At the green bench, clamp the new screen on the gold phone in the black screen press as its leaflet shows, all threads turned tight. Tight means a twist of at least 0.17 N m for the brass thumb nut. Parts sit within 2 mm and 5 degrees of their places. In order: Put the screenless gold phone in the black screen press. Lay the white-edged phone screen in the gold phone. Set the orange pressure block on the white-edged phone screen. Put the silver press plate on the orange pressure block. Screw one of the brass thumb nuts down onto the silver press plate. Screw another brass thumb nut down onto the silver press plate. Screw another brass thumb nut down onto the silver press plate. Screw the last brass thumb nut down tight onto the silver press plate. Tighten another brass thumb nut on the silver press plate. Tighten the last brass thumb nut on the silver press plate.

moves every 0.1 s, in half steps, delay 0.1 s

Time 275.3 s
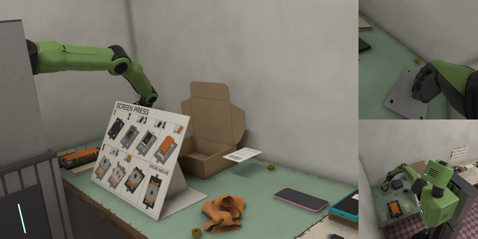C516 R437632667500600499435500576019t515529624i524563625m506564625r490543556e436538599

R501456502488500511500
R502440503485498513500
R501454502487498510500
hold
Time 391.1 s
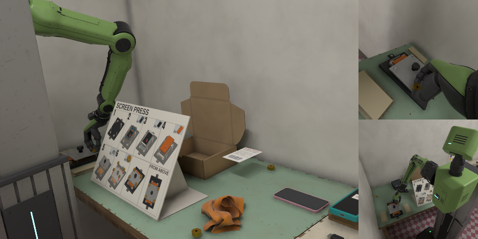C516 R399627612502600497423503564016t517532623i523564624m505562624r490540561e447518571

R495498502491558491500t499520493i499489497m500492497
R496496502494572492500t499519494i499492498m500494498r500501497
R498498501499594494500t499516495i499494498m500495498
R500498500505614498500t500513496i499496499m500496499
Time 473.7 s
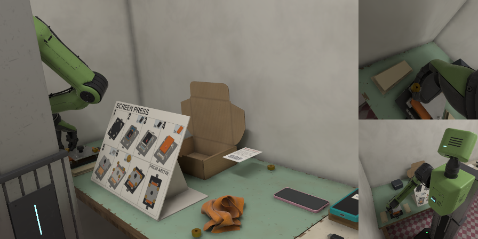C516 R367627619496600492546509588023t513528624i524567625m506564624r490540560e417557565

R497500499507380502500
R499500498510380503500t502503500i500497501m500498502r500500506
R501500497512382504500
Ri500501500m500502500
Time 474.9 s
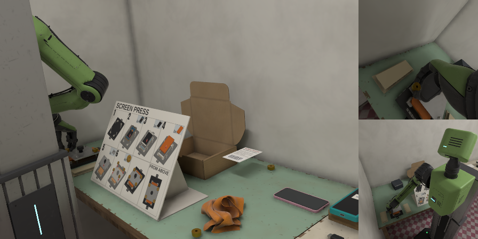C516 R367627618495600493562509578017t513531624i524564625m506562624r490540560e418556565

R496498501510620486500t505512497r500501497
R496498501509594484500t505511497i499496499m500499499
R499498503505550490500
Rt504510497r500501499
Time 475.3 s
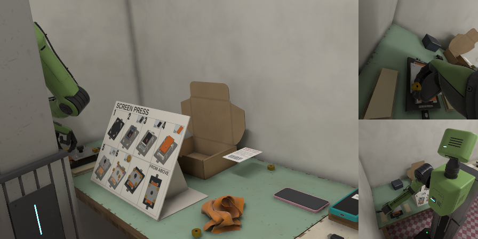C516 R366627618501600501598499518018t514532624i524565625m506563624r490541557e399567568

Rm500497499
Rt505511497r500501499
R504498505497476503500t502506499i500498500m500499500
R506498504493432511500t500501500i500501500m500501500r500499501
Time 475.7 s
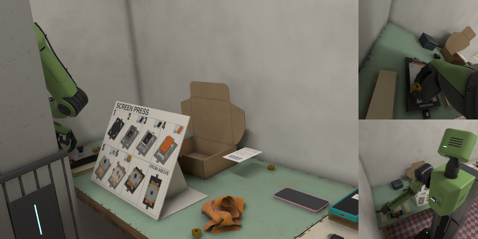C516 R366627618501600501599499517018t514531624i523565625m506563624r490543556e397567568

R506498504490396514500t500499500i500502500m500502500r500499501
R503498503493382511500t500499500i500503500m500503500
R501500502496380506500i500501500
R497500499501380502500t499501499i500499500m501500500
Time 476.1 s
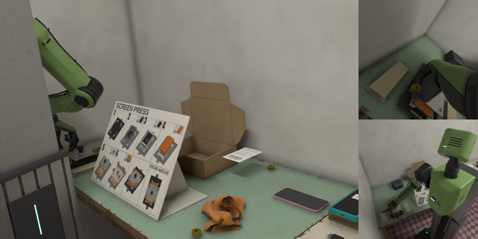C516 R367627619495600493564508577024t515528625i524568625m506565624r490542557e412560566

R497500499505380502500m500499500
R499500498507380502500
R501502497510380503500t501501500i500501500m500502501r500499509
R501502497512380504500t502512497i499495499m500497499r500499508
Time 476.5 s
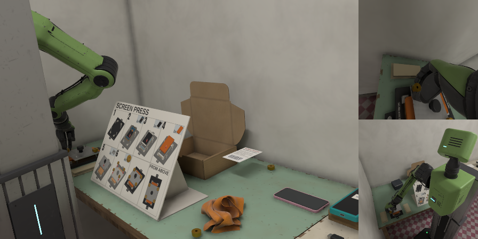C516 R366627619501600495485505599023t514528624i524566625m506565624r490541557e428545568

R501500497508430504500t503523493i499490497m500491497r500500503
R500498500497520499500t503530488i498486496m499487495r500500497
R497498503490590497500t502526490m499489496r500500497
R499498503489616498500t502525490r500500497
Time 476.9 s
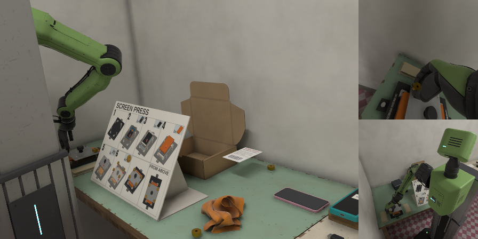C516 R367627619501600497464503593017t516532624i523564625m506563624r490541561e433536573

R501498502491618499500t502523491i499490497m500492497r500500497
R501498502494618500500t501520493i499491498m500494498
R501498502497618497500t501517494i499493498m501495498r500501498
R502498499500620494500t501514495i499495498m500496498r500501498
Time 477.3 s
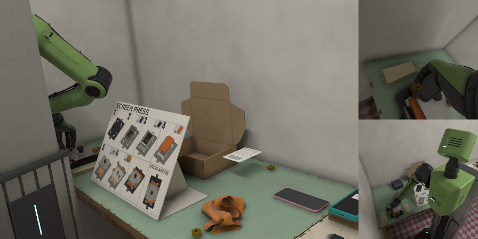C516 R366627619496600492544509589017t515532624i523564625m506563624r490541558e422553566

R502500499505620490500t501512496i499496499m500498499
R499500498510618486500t500511497i500497499r500501499
R500498500507568489500t500506499i500498500m500499500
R504498501496478501500t501500500i500499500m500499500r500500501
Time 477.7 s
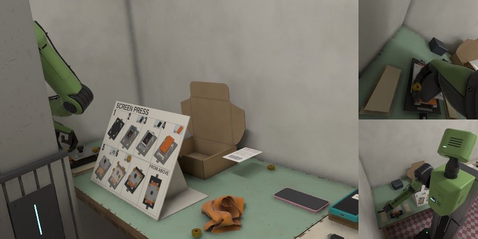C516 R366627619498600500596502528018t514532624i524565625m506564624r490542556e402565567

R507498502491410510500t501498500i500501500m500500499
R506498500493384511500t501498500i500503500m500502500
R502500499496380508500
R497500499499378504500i499500500m500501500
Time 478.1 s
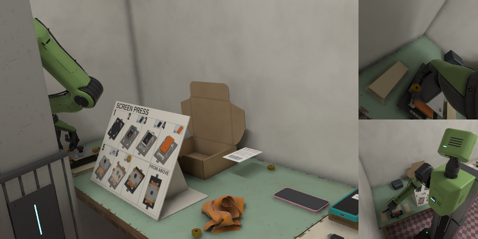C516 R367627619496600493564508576024t516527625i524566625m506565624r490542557e412560566

R496500499503378503500i500499500m500499500
R497500497507378502500t499501499
R499500496510380503500t500502500i500501500m500502501r500498509
R499500496512380504500t500509498i500497499m500499500r500498508
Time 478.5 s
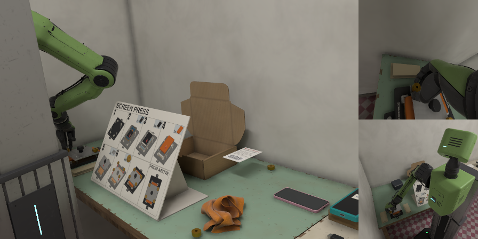C516 R367627619501600494486506599023t515528624i524566625m506565624r490542558e429545568

R499500496508430504500t502520494i499491497m500493497r500500503
R498500501498518501500t503530488i498486496m500487495r500500497
R497498503491588499500t502527489i498486496r500500497
R499498503489614499500r500500497
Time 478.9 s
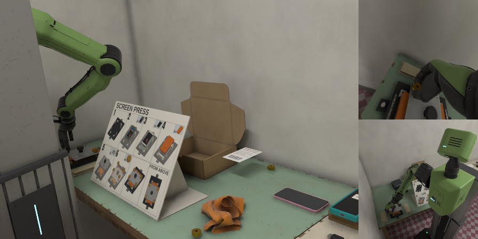C516 R367627619501600497464503593016t516532624i524564624m506562623r490540562e433536573

R499498503491618499500t502525490i498489496m500493497r500500497
R501498502493618498500t503522492i498491497m500494498
R501498502497618497500t503519493i499493498m500496498r500501497
R502498499501618496500t503516495i499495499m500497499
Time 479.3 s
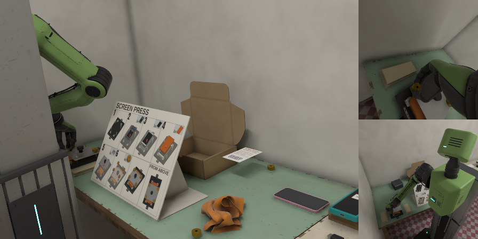C516 R366627619496600492545509589017t514531624i524563624m506562624r490540559e422553566

R500498500505618490500t503514495i499496499m500498499
R500500500508618487500t503513496i499496499r500501499
R497500499510594486500t503512497m499499500
R499498498505550490500t503514496m499498499r499501499
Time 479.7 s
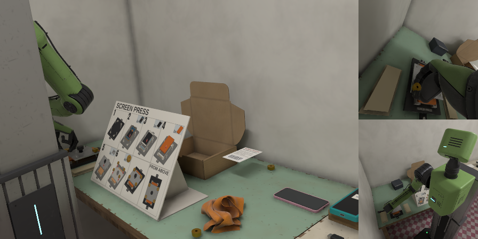C516 R366627619499600500596501528018t515531624i524564625m506563624r490542557e403565567

Rt503515496i499494499m500496499r499501499
Rt503509497i499496499m500498499
Rt503511497i499495498m500497499
R505500502498474505500t501506498i499498499m500499499
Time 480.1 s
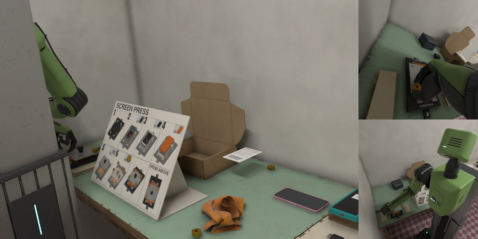C516 R366627618501600501599498515018t515531624i524564625m506564624r489543556e396567568

R506500504491430511500t499501500i500500501m500501500
R506498504490396514500t499499500i500502500m500502500
R505498502493382511500t499499500i500503500m500503500
R502500499496378508500i500502499m500502500
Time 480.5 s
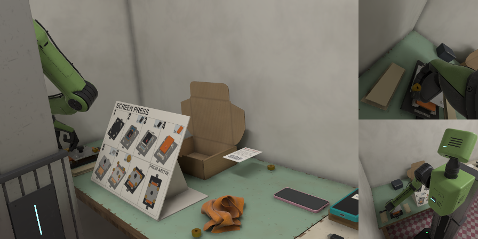C516 R366627619496600495579506561023t515528625i524565625m506565624r489543556e407563566

R497500499499378504500m500499500
R497500497503380501500t500503499m500499500
R497500497507380502500
R499502496510378503500t500501500i500498501m500498501r501497510
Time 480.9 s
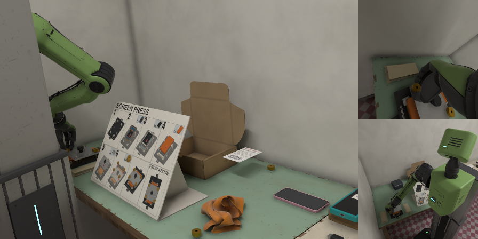C516 R367627619500600493507507599023t515528624i524567624m506565624r489543556e425549567

R501500496512378504500t500499500
R499500498508430504500i500497501
R497500499498518501500t501505499i500499499
R496498499491588499500t502515496i499494498m500495498r500501498
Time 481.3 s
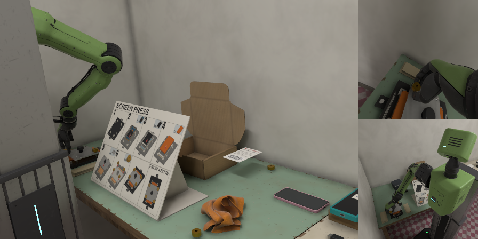C516 R367627619501600498456502590021t515528624i524565626m506563625r490540565e433536573

R497496499489614499500t502522494i499491497m500492497r500500497
R498496501491618499500t503521493m500492496r500500497
R499498503494618500500i498490497m500491496r500500497
R499498503497618497500t503518494m500492497r500500497
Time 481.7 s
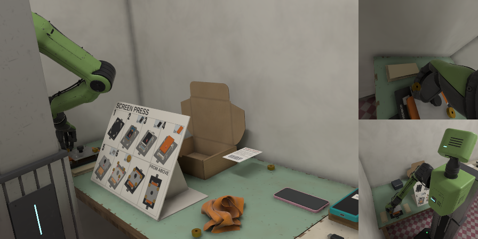C516 R367627619498600492525508596017t514531624i524564625m506562624r490540562e426548567

R498498501500618494500t503517495i498492498m500494498r500500497
R502498499505620490500t506515495i498494498m500494498r500501497
R505500496510620486500t507513497i497496499m500494498r500501497
R501500497505568490500t502507499i500499500m500497499r500500499
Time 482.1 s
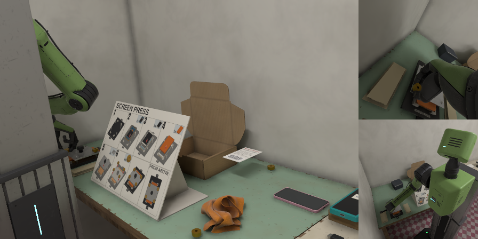C516 R366627619496600497589505546017t514531624i524562625m506563625r490541558e408563566

R502498499496478501500t496500500i501500500m500501500r500499502
R507498502491410510500t496498500i501501500m500502500
R506498500493384511500t496497500i501502500m500503500
R502498499496380508500t498499499
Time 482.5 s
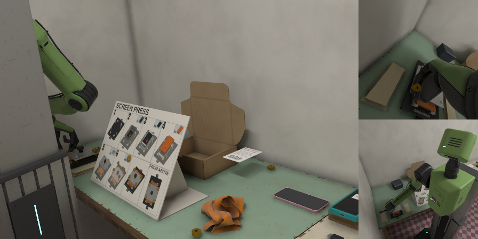C516 R367627619496600495579506562022t512528625i525564625m506565625r490540559e407563566

R496500499499380504500
R496500499503380503500i500501500r500500501
R497500497507380502500t502499500i499501500r500500503
R499500496510380503500t504502500i498499500m500499500r500500506
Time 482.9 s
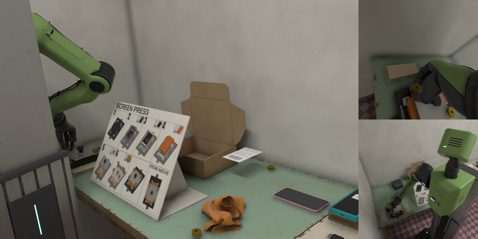C516 R367627619500600493507507600024t511527624i525566625m506567625r490540560e425549567

R499502496512380504500t504512498i498494499m500494498r500500503
R499500498508430504500t502501500i499499500m500499500r500500503
R498500501498518501500t502511497i499494498m500495498r500501500
R498498501491588499500t501519493i498489496m500491496r500500497
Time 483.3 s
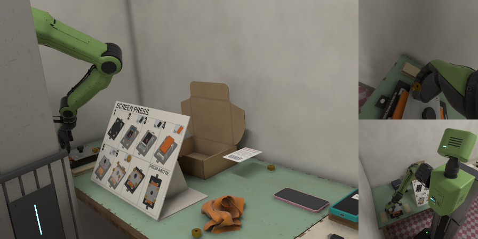C516 R367627619501600499449501586020t515530624i524566625m506565625r490540565e434534574

R498498501489614499500t502522492i498489496m499491496r500500497
R498496501491618499500t503522492i498488497m499491497r500500497
R501496502495618498500r500500497
R501496502497618497500
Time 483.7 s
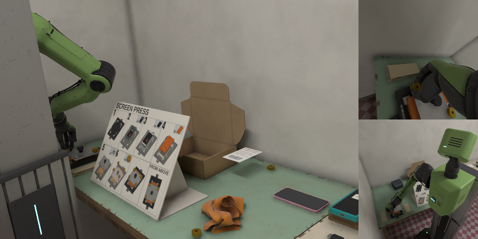C516 R367627619497600492525508596017t514532623i523564625m506562624r490541561e426548567

R502498499501618496500t503519493i499490497m500493497r500500497
R500500500506618492500t502516495i499493498m500495498r500501497
R499500498508618487500t502514496i499494498m500497499
R497500499507592485500t502512497i499496499
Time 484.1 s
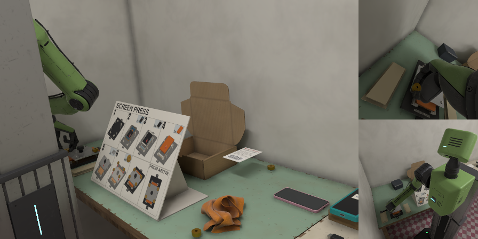C516 R366627619496600498589505546017t513531624i524563625m506562624r490541558e408563566

R497500499505548490500t503510497m500498499r500501499
Rt503509498
Rr499501499
Rm500496498
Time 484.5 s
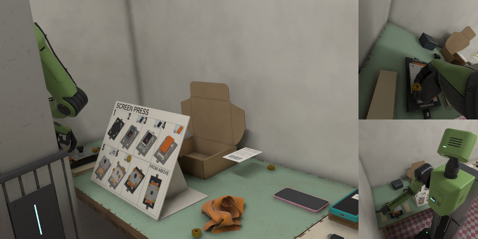C516 R366627619501600501599499516018t514531624i524564625m506563625r490542556e397567568

hold
R503498501498492501500t502507498i499496499m500497499
R505498502494454508500t501502500i500499500m500499500
R507498502492412513500t500499500i500501500m500501500
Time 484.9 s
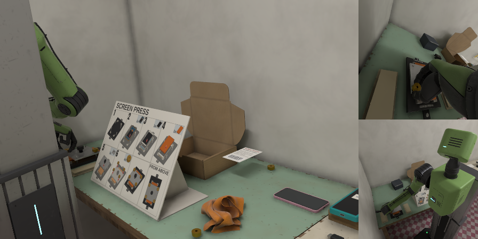C516 R366627619501600500598499521018t514530624i524564625m506563624r489543556e397567568

R506496500492388513500t500498500i500503500m500503500
R502498499494382508500
R498500501498380505500
R496500499501378504500
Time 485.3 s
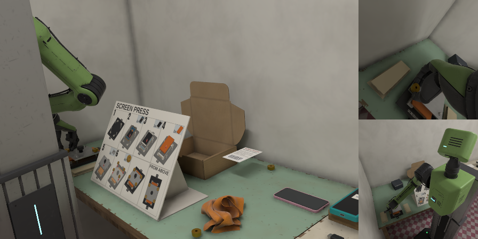C516 R367627619496600493556508583024t514527624i524567625m506565624r489543556e415558565

R497500497505380502500
R499500496507380502500t501503500i500496500m501498501r501498510
R499502498511380502500t501504499i500498499m501500500
R499500498510396505500t502513497i499493498m500496498r500499505
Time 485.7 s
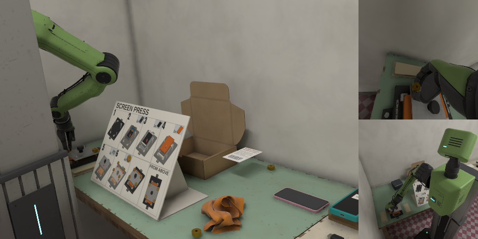C516 R367627619501600495475505597022t515529624i524566626m506565625r490541561e430542569

R499500498503474503500t502520494i498490497m499492497r500500497
R497498499494558500500t502523492i498487496m499491496r500500497
R496496499489606499500t501515495i499490497m500496499r500500497
R498496501491618499500t503515495r500500497
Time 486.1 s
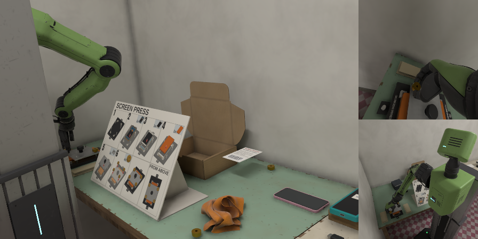C516 R367627619500600494483505598016t514532623i524565625m506562623r490541561e431541570

R499498503493620498500t504516494
R498498501495620498500t504519494i498489497m500494498r500501497
R500498500499620496500t504518495i498491498m500495499
R498498501504620492500t504517495m500496499r500501498
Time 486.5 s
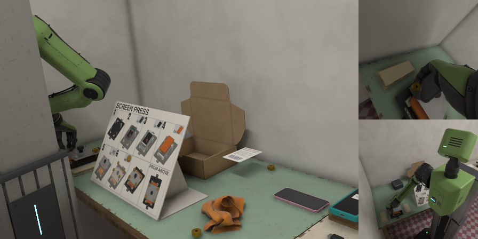C516 R367627618495600493553509584016t513532624i524564625m506562624r490541558e420554565

R500500500507620489500t504515495i499493498m500498499r500501499
R498500501510604486500t503510497i499495499m500499499
R501498502502526495500t502504500i500499500m500499500
R503498503494440506500t501499500i500501500m500499500r500499501
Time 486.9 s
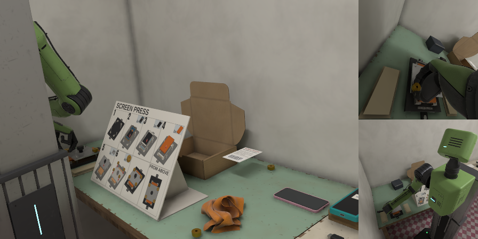C516 R366627619499600500597501526018t512531624i524564625m506563624r490542556e401566567

R505498502491392511500t501498500i500502500m500501500
R503498501494382508500t500498500i500504500m500503500
R498498501499380504500i500503500
R496500499503380503500i500500499m500501500
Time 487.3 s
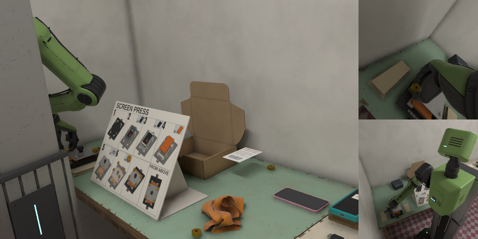C516 R367627619496600493555508583024t513527625i524567625m506565624r490541557e415558565

R497502499505380502500t501499500i500499500r500500502
R499502498509382501500t502504500i500497501m500498501r500499509
R499502498511382502500i500497501
R499500496512396504500t501505499i499499499m501500500
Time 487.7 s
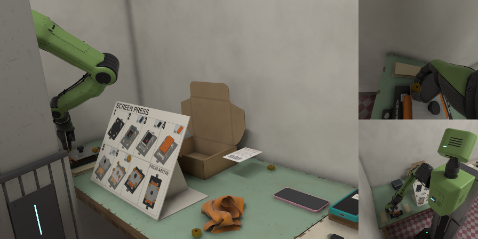C516 R367627619501600496475505597022t514529625i524566626m506564625r490540563e430542569

R499500498503472503500t501509498i499497499m500497499r500500499
R498498501493558498500t500508498i499497499r500500497
R498496501489608498500m500497499
R498496501491618499500t502509498i500496499r500500497
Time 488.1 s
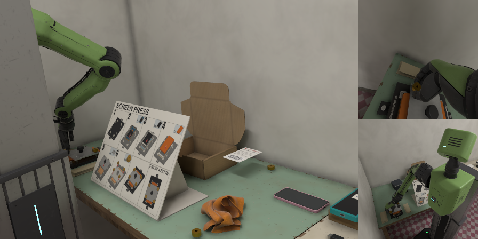C516 R367627619501600496473504596019t513531624i524565625m506564625r490540564e432538572

R499498503494620500500t503510497i499495498m500495498r500500497
R499498503496620499500t504509498i499494499
R498498501499620496500t506508498i499496499m500497499r500500497
R496498501502620493500
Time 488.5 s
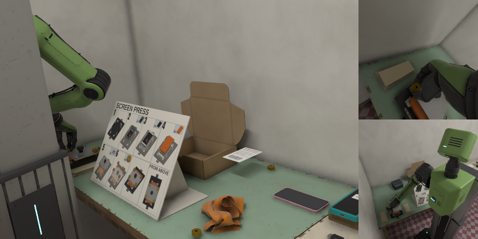C516 R367627619495600493553509584017t511531624i524564625m506562624r490540560e420554565

R496500501507620489500t506508498i499497499m500499500r500501497
R494500502510612486500t506507499
R496500501506572487500t507507499r500502499
R498500501502530493500t505506499r500501501
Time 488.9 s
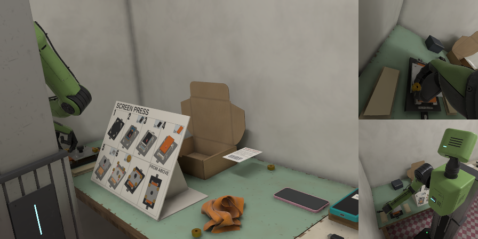C516 R366627619500600501598500521018t513531624i523565625m507564625r490541557e400566567

hold
Rt501505499i500497500
Ri500498500r500500501
R502500499
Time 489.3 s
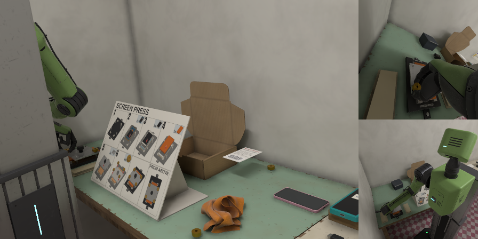C516 R366627619501600501599499516019t516531625i524565626m507564625r490542558e396567568

Rt500503499i500499499m500499499
Rt500501500i499500500m500501500r500500499
Rt500499500i500502500m500502500
Rt500497500i500503500m500503500
Rt500496500i500504500m500504500
Rt500495500m500504500r500499502
